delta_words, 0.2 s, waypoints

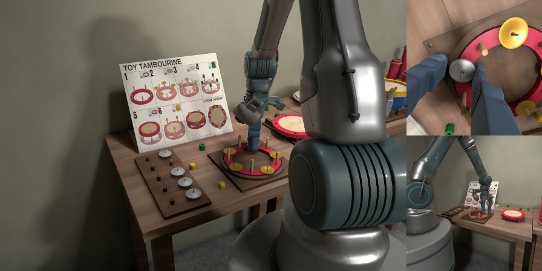R 148 458 777, -1 100 -5, -17 -5 -98, 41. Camera 491, -1 48 88, 100 1 0

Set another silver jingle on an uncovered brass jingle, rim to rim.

R left 1 up 10 near 1
